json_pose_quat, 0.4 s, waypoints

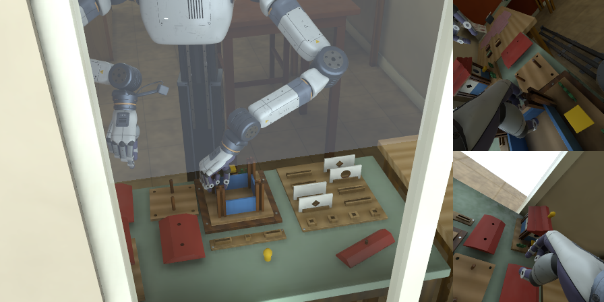R 548 -108 200, 0 0 -100, 100 0 0, 11, tips 15 28 125, 15 65 125, 6 43 74, -10 40 66, -21 39 59. L 486 107 60, 6 11 -99, -20 98 10, 17, tips 15 -24 124, 15 -68 125, 7 -43 74, -10 -40 66, -21 -39 59. Base. Camera 1729 257 1066, -81 -8 -57, -6 100 -4
{"right": {"position": [0.548, -0.108, 0.200], "rotation": [0.000, -0.708, -0.706, 0.000], "gripper": 0.011, "thumb": [0.015, 0.028, 0.125], "index": [0.015, 0.065, 0.125], "middle": [0.006, 0.043, 0.074], "ring": [-0.010, 0.040, 0.066], "little": [-0.021, 0.039, 0.059]}, "left": {"position": [0.486, 0.107, 0.060], "rotation": [0.033, -0.097, 0.993, 0.052], "gripper": 0.017, "thumb": [0.015, -0.024, 0.124], "index": [0.015, -0.068, 0.125], "middle": [0.007, -0.043, 0.074], "ring": [-0.010, -0.040, 0.066], "little": [-0.021, -0.039, 0.059]}, "base": [0.000, 0.000, 0.000]}

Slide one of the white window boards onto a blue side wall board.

{"right": {"middle": [0.006, 0.043, 0.073]}, "left": {"position": [0.487, 0.114, 0.139], "rotation": [0.034, -0.128, 0.990, 0.049], "thumb": [0.016, -0.024, 0.124], "index": [0.015, -0.070, 0.125], "middle": [0.006, -0.043, 0.074]}}
